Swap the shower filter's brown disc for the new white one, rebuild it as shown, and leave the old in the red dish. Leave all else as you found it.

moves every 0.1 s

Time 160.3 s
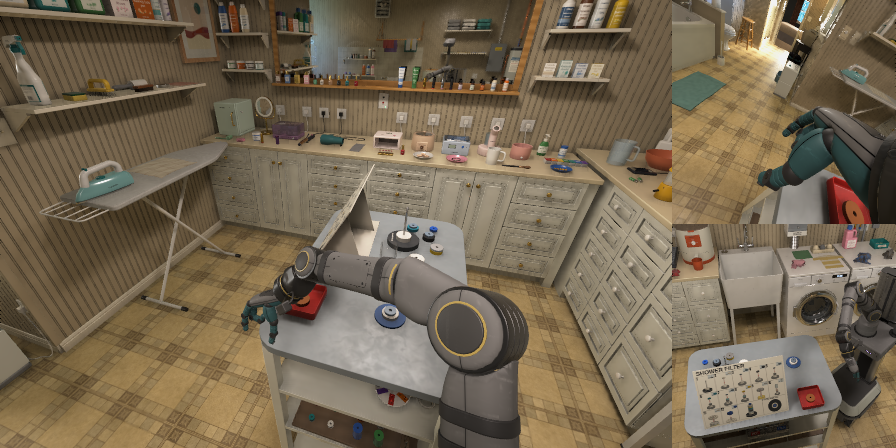C530 R456632360484594470412500547040t512504605i513575605m505537562e539568309

B466427562
B466427562
B466428561
B466430560
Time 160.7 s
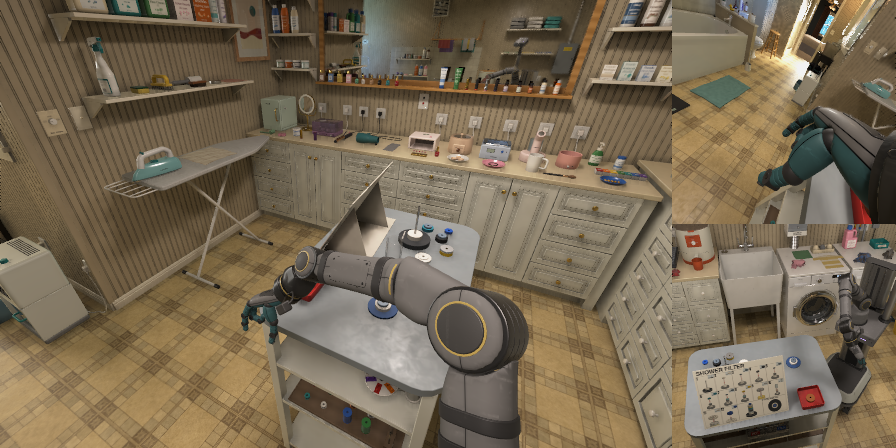C530 R456632360484594470412500547040t512504605i513575605m505537562e539568309

B467431559
B468433557
B470436554
B471441551
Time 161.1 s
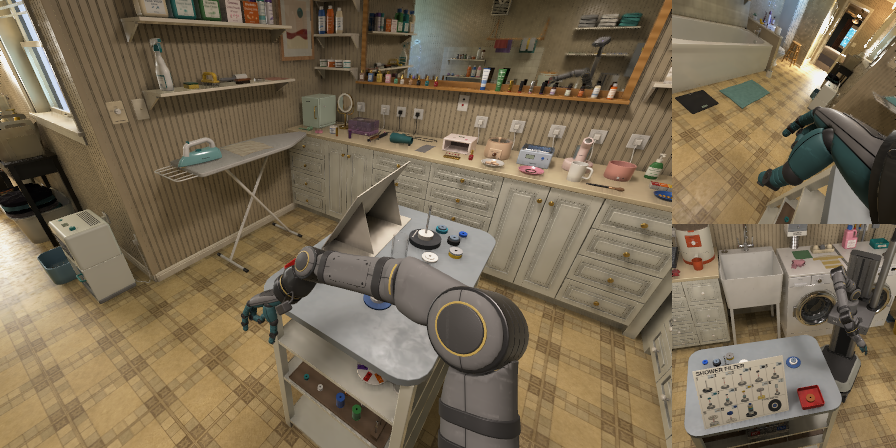C530 R456632360484594470412500547040t512504605i513575605m505537562e539568309

B473445548
B475449544
B478454539
B480460534
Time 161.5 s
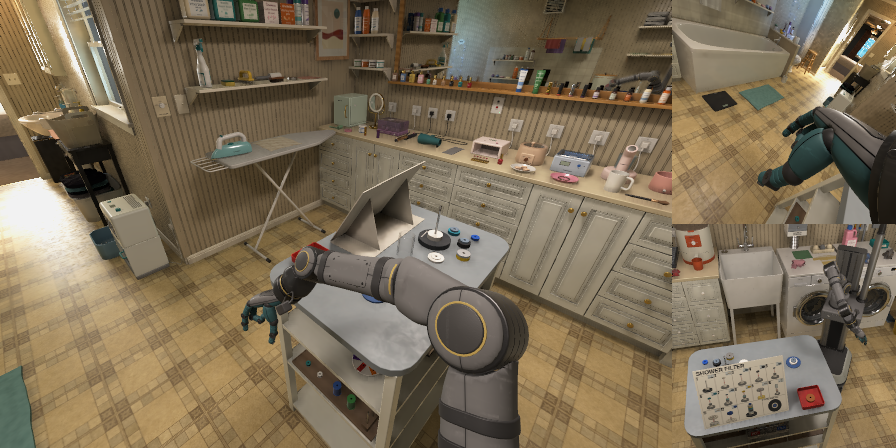C530 R456632360484594470412500547040t512504605i513575605m505537562e539568309

B483466529
B485472525
B489479519
B492485513
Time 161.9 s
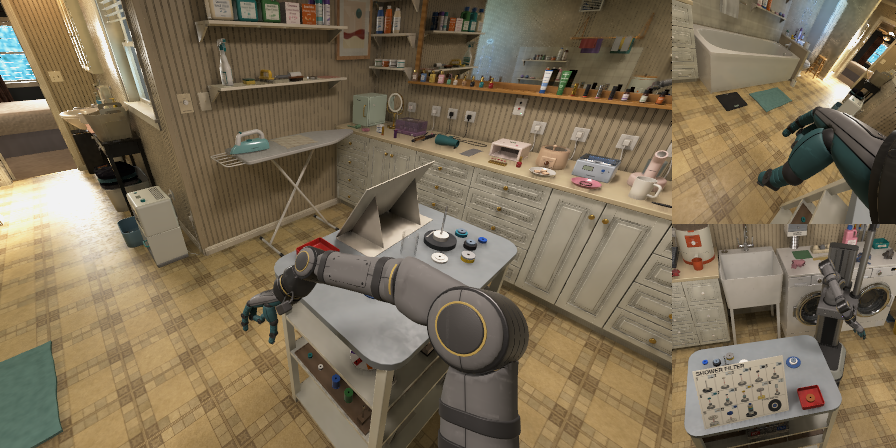C531 R456632360484594470412500547040t512504605i513575605m505537562e539568309

B496492507
B499495504
B502493504
B504484507
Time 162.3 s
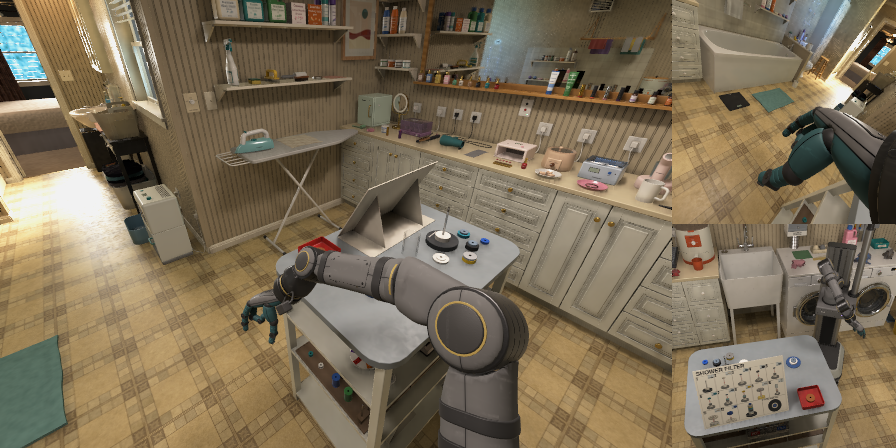C530 R456632360484594470412500547040t512504605i513575605m505537562e540568309

B507475511
B510466516
B512458520
B514451523
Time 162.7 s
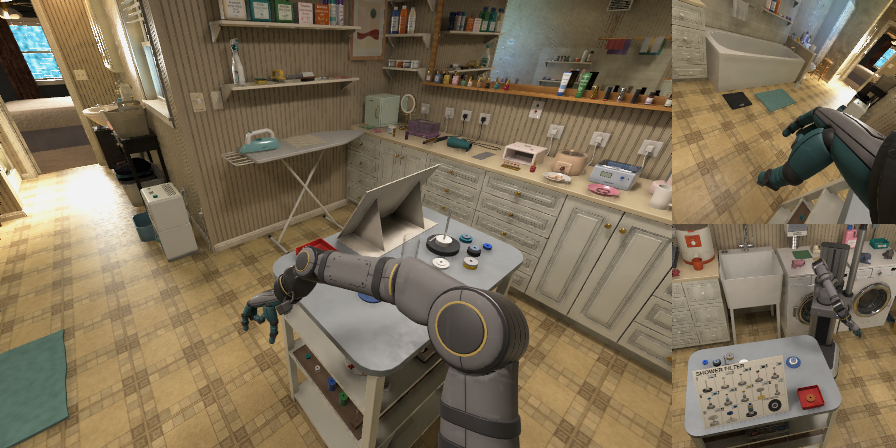C531 R457632360484594470412500547040t512504605i513575605m505537562e540568309

B516444526
B518439529
B519434532
B520430533
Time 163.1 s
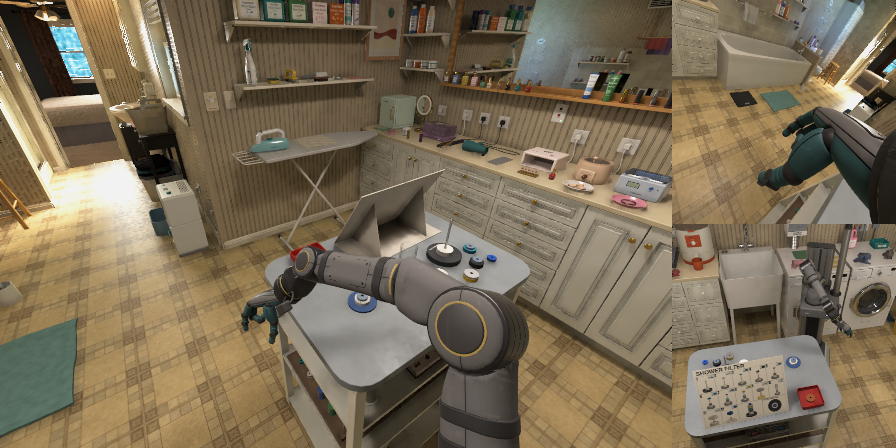C531 R456632360484594470412500547040t512504605i513575605m505537562e539568309

B521427534
B522426535
B522426536
B522427535
